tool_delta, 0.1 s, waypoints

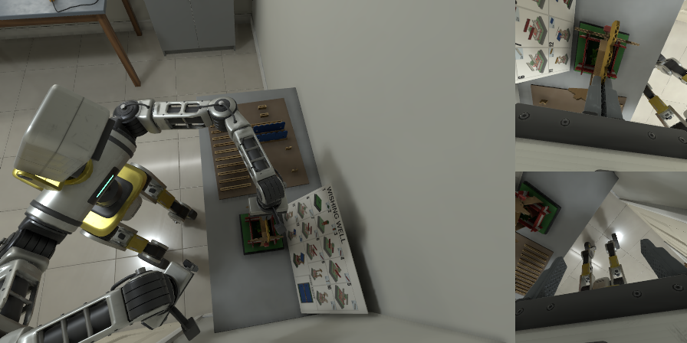R -156 674 -18, 0 100 0, -51 0 -86, 110. L 63 836 203, 1 100 -8, -99 0 -14, 3. Base. Camera 1123, 4 92 40, 100 -4 0

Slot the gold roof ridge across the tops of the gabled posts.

R500500499500499500500 L499500508500501500497 B500500500
